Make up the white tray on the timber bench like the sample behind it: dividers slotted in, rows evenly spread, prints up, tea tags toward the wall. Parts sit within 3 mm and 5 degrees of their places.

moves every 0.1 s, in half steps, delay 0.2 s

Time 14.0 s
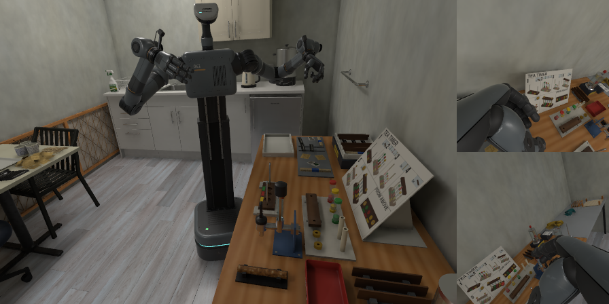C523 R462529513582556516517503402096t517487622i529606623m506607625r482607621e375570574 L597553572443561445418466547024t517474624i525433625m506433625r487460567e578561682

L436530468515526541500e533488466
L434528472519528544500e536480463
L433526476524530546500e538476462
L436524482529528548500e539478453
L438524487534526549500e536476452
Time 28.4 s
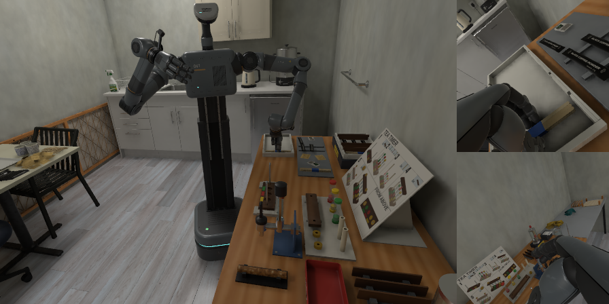C523 R462529513582555516517503402096t517487622i529606623m506607625r482607621e375570574 L568658604497598480485480403022t516473624i525434625m506434624r487460566e602542629

L500496496462500508500
L499498492461500506500
L497498488467500505500
L497498484482500503500
L497498482
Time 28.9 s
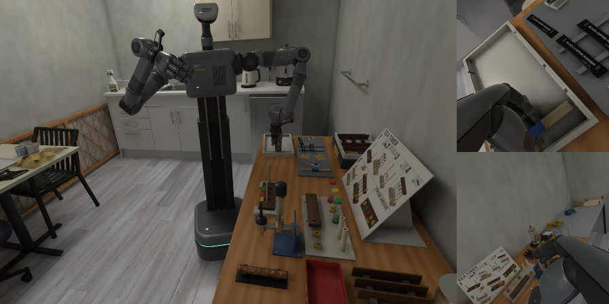C523 R462529513582555516517503402096t517487622i529606623m506607625r482607621e375570574 L567656601492584447487446417022t516473624i525434625m506434624r487460566e602531635

L498500486
L499500492
hold
L501498502
L501492508
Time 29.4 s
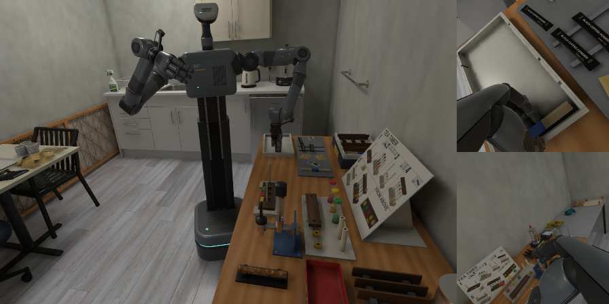C523 R462529513582556516517503402096t517487622i529606623m506607625r482607621e375570574 L567656598491584446487445417022t516473624i525434625m506434624r487460566e602532635

L500484511504500498500
L501472508516500497500
L502466504523500497500
L500478500514500498500
hold
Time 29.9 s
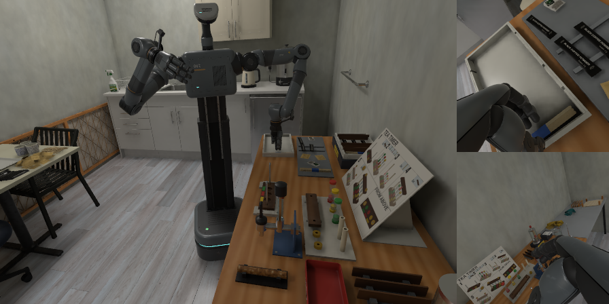C523 R462529513582556516517503402096t517487622i529606623m506607625r482607621e375570574 L567650600493589456486455412022t516473624i525434625m506434624r487460566e602528635

hold
L500500500500500500500
L503498492504500498500t501501500i500499500m500498500
L515490470512498493500
L530484444521496482500i500499500m500499500
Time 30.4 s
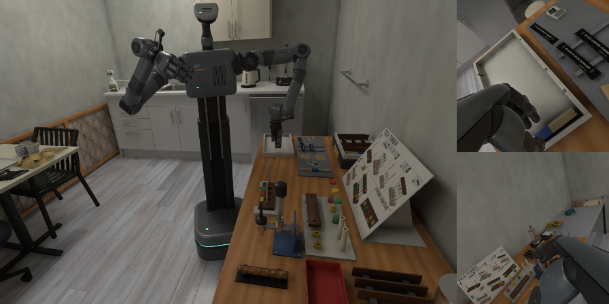C523 R462529513582556516517503402096t517487622i529606623m506607625r482607621e375570574 L567650600493590457486457411023t516473624i525434625m506434624r487460566e602528634

L541486422527492471500
L547488411527490467500
L551488404516494471500
L554490403504500479500
L559496403496504486500
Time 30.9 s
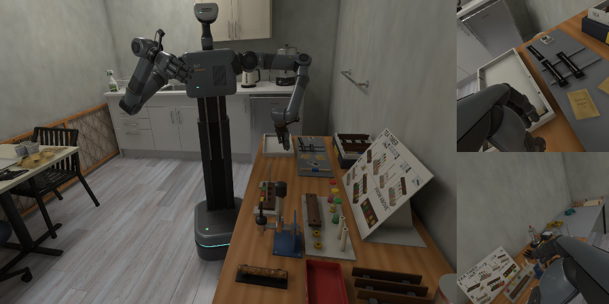C523 R462529513582556516517503402096t517487622i529606623m506607625r482607621e375570574 L581646577518595476483479404024t517474624i525433625m506432624r487460566e602543623

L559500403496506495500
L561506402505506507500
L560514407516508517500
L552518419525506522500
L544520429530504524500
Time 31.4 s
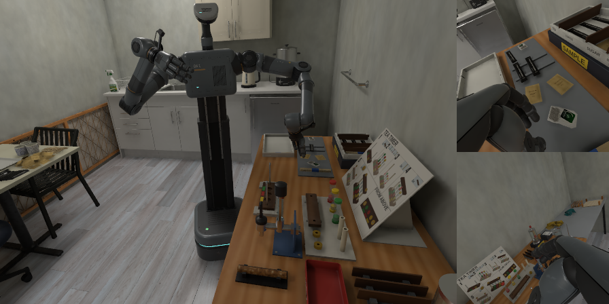C523 R462529513582556516517503402096t517487622i529606623m506607625r482607621e375570574 L595648554514597480479483404024t517474624i525433625m506432624r487460566e597552610

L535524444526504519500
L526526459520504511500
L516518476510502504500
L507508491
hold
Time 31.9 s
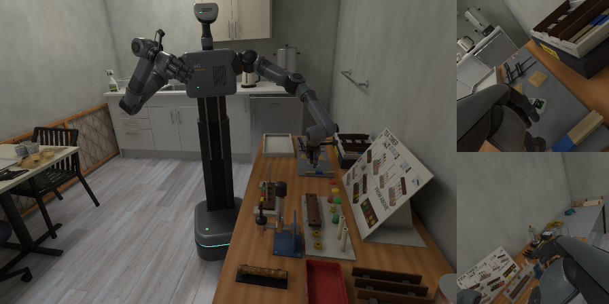C523 R462529513582556516517503402096t517487622i529606623m506607625r482607621e375570574 L603654541499600501478501403024t517474624i525433625m506432624r487460566e584562590

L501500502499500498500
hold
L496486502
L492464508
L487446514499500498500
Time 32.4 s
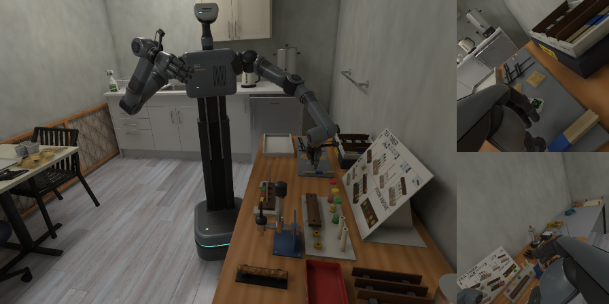C523 R462529513582556516517503402096t517487622i529606623m506607625r482607621e375570574 L603653541500600500478500403024t517474624i525433625m506432624r487460566e584561590

L484436518
L486442517
L490456513
L494474507
L498490501500502500500
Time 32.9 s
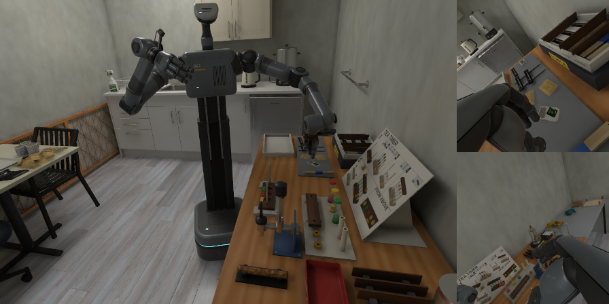C523 R462529513582555516517503402096t517487622i529606623m506607625r482607621e375570574 L599638545501600500477500403024t517474624i525433625m506432624r487460566e592553597

hold
hold
hold
B506500504
B520500514
B534501525
